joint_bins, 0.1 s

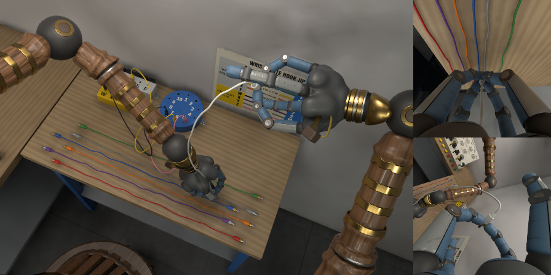R joints 53 67 -44 93 132 -99 18, 618 -237 651, -21 92 -34, 85 34 40, 6, tips 0 -6 161, 116 0 177, 0 20 161, -116 0 177. L joints 9 81 -120 97 60 -38 -18, 572 -210 78, 13 -42 -90, 57 77 -28, 8, tips 0 14 179, 14 0 179, -1 -14 179, -14 0 178. Torso joints 511. Base. Camera 214 -379 1243, 39 23 -89, 59 -81 5

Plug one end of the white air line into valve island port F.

128 128 128 128 128 128 128 0 128 128 128 128 128 128 128 128 128 128 128 128 135 135 130 137 134 125 126 0 128 126 127 126 128 126 128 130 127 130 128 126 128 128 128 128
